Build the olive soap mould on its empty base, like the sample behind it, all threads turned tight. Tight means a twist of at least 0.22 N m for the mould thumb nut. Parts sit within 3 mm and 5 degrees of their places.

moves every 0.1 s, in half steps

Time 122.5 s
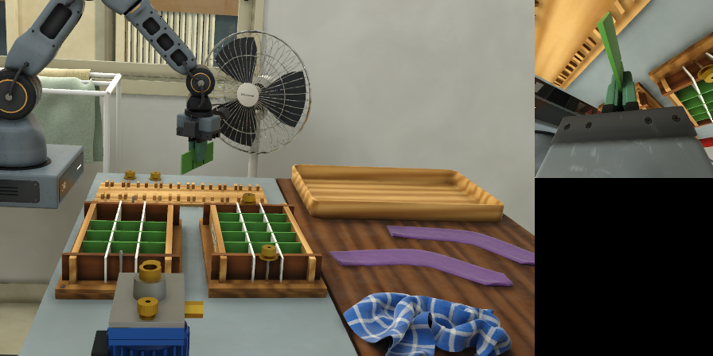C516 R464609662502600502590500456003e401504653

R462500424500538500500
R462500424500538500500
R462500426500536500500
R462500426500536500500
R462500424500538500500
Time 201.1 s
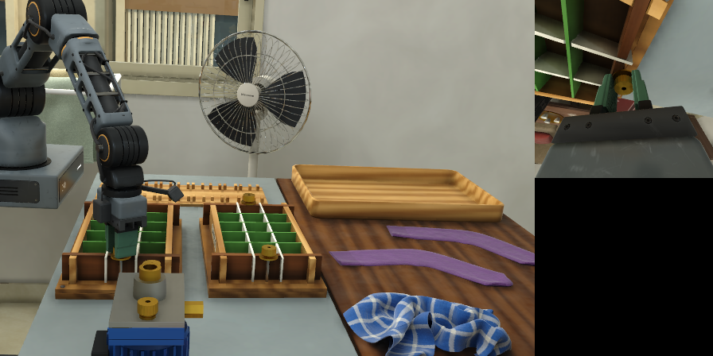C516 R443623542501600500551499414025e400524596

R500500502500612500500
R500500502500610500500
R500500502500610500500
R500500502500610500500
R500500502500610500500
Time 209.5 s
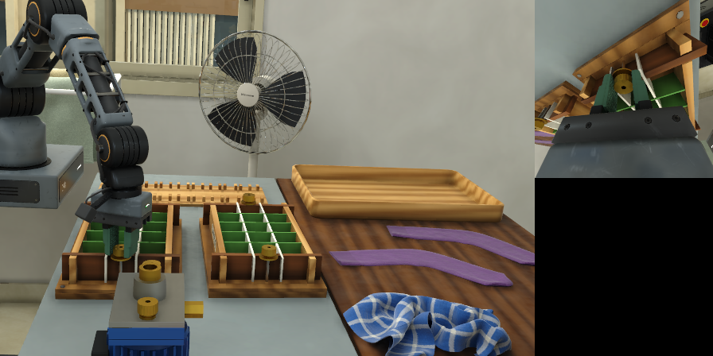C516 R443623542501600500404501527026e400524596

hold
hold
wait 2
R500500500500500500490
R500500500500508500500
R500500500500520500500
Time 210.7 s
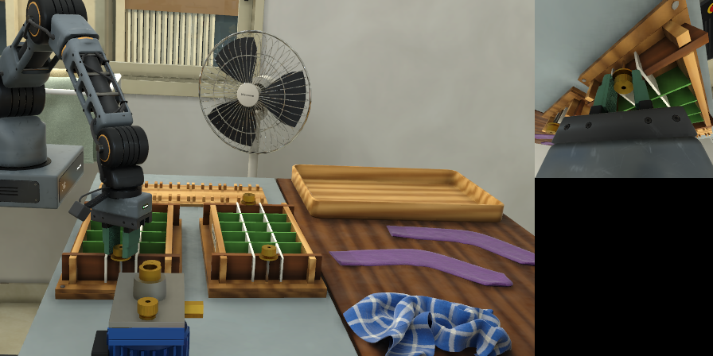C516 R443623542501600500407501537026e400524596

R500500500500502500513
hold
hold
hold
hold
hold
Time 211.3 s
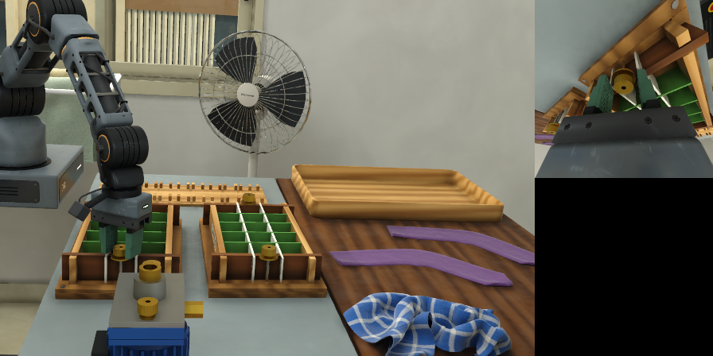C516 R443623542501600500407501537039e400524596

R500490500
R500478502
R500458502
R500440500500500500530
R500422500
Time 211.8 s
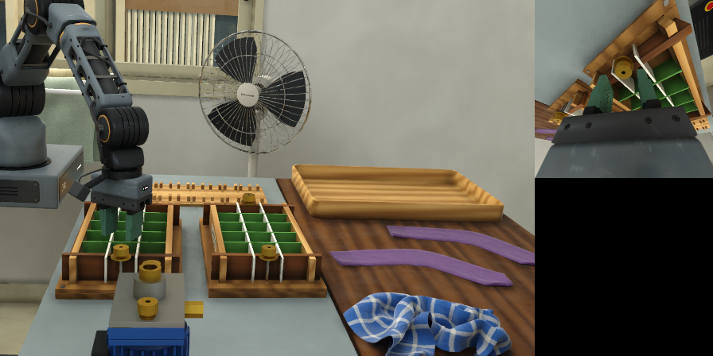C516 R443613542501600500407501537039e398520599

R498412500
R498410500
R500420500
R500432500
R500448502
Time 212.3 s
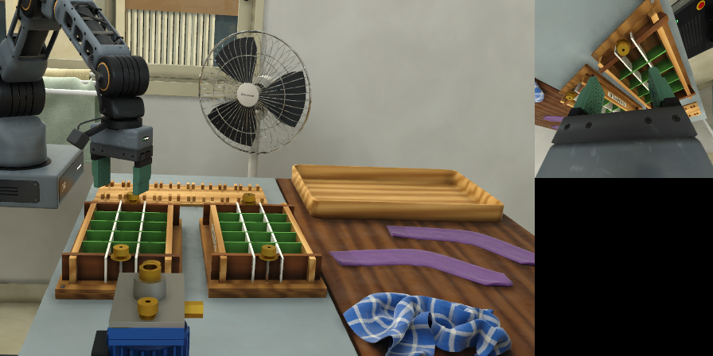C516 R443591542501600500407501537069e393512604

R500466500
R500480500
R500490500
hold
hold
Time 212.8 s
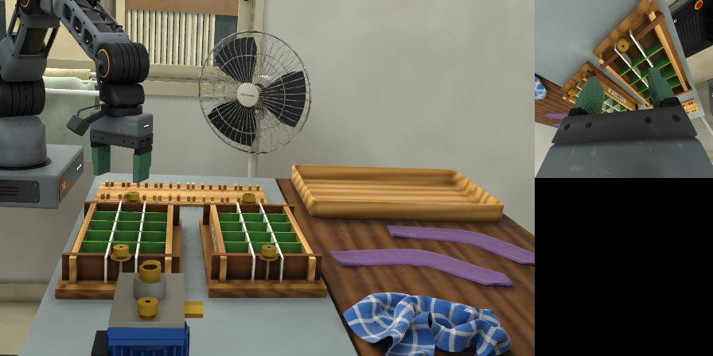C516 R443587542501600500407501537069e392511605

hold
hold
hold
hold
hold
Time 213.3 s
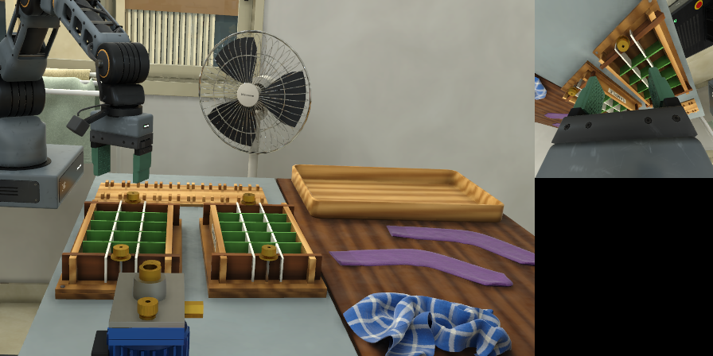C516 R443587542501600500407501537069e392511605

hold
hold
hold
hold
hold
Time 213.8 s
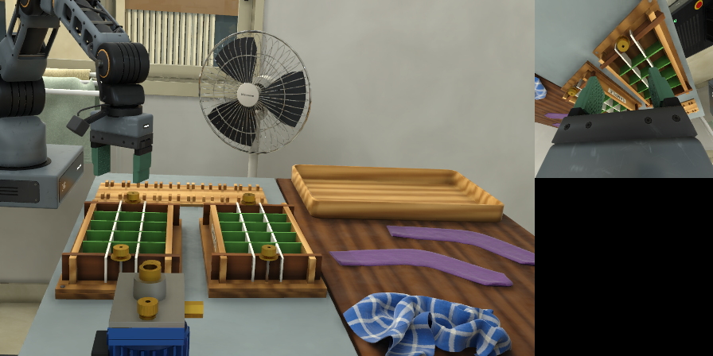C516 R443587542501600500407501537069e392511605

done
